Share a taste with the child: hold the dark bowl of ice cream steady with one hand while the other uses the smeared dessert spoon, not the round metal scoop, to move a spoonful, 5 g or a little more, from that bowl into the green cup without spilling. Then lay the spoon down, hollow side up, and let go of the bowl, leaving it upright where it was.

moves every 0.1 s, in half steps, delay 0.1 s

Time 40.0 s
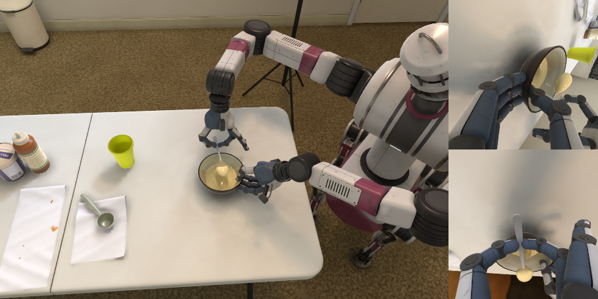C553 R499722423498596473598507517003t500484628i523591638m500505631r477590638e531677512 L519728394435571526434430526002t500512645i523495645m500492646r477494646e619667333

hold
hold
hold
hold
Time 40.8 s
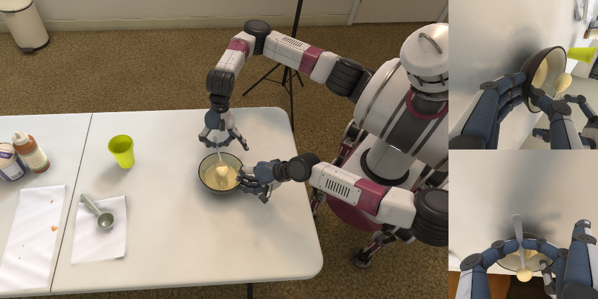C553 R499722423498596473598507517003t500484628i523591638m500505631r477590638e531677512 L519728394434571526434430526002t500512645i523495646m500492646r477494646e619667333

hold
hold
R499494502
R497488503499502497500
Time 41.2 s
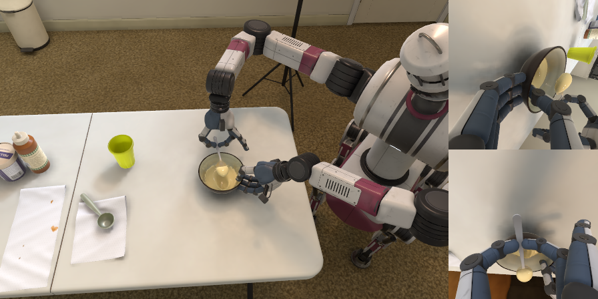C553 R499722423498596473598507517003t500484628i523591638m500505631r477590638e531677512 L519728394435571526434430526002t500512645i523495646m500492646r477494646e619667333

R493480506498504493500
R488474510499506491500
R480470514499512491500
R474470518499516491500 Li500505498
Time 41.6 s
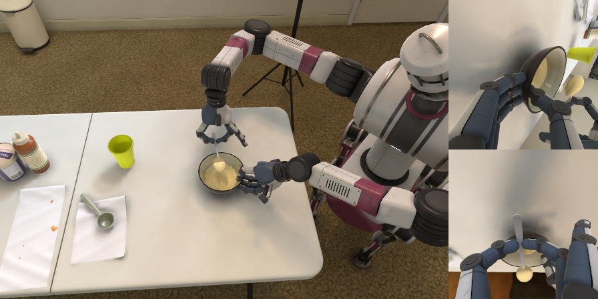C553 R497717425502596472599501512003t500484628i523591638m500505631r477590638e531676511 L519728394434571526434430526002t500512645i523495646m500492646r477494646e619667333

R464472521499522491500
R457476522498526493500
R451482522498530495500
R445490520499534497500
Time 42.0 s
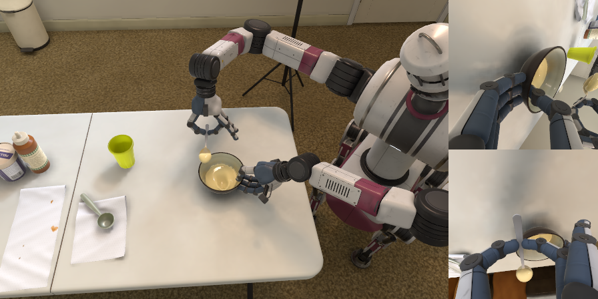C553 R488712430502596471600496494003t500484628i523591638m500505631r477590638e530675511 L519728394434571526434430526002t500512645i523495646m500492646r477494646e619667333

R442494518500538500500
R440498516500538500500
R439498513499538502500
R438498511501538503500 Li500506497
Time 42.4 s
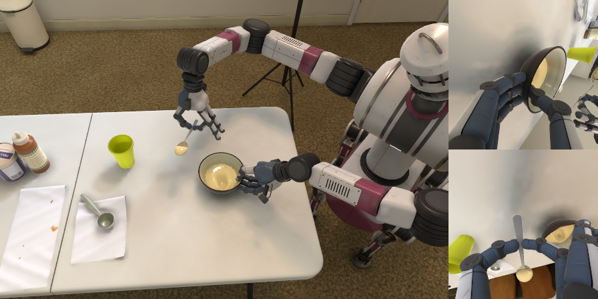C553 R475711433495595471594495467003t500484628i523591638m500505631r477590638e529674509 L519728394434571526434430526002t500512645i523495646m500492646r477494646e619667333

R439498509501538503500
R438498506500538500500
R435498503500538500500
R434498500499538502500e482492463
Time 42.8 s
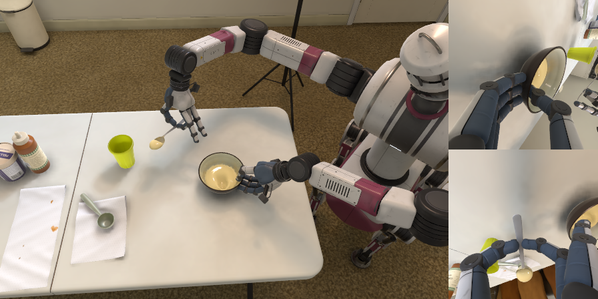C553 R462711435488596474582495443003t500484628i523591638m500505631r477590638e526671503 L519728394435571526434430526002t500512645i523496645m500492646r477494646e619667333

R432498500501536503500
R434498500504532501500
R440494501506524502500
R447494504509516504500
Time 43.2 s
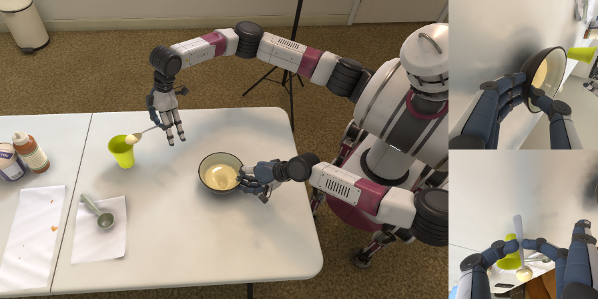C553 R448710435482596479566496425003t500484628i523591638m500505631r477590638e521668494 L519728394435571526434430526002t500512645i523496645m500492646r477494646e619667333

R457492507513506505500
R464490510518498505500
R471486515521488501500
R477484515525480501500
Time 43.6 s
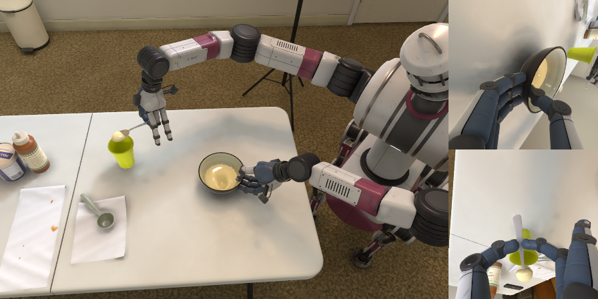C553 R440708437481598490567506426003t500485628i523591638m500505631r477590638e518665484 L519728394435571526434430526002t500512645i523496645m500492646r477494646e619667333

R481484516527476502500
R484482515527474502500
R482482513527474502500
R481482510527474502500
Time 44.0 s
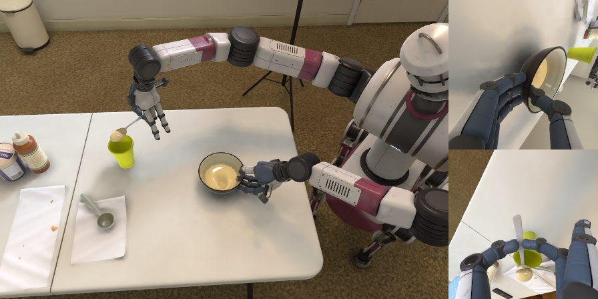C553 R436705441480598505579519442003t500485628i523591638m500505631r477590638e517661474 L519728394435571526434430526002t500512645i523496645m500492646r477494646e619667333

R481482510527474502500
R480480507527472502500
R479478505527472502500
R480478503527474502500
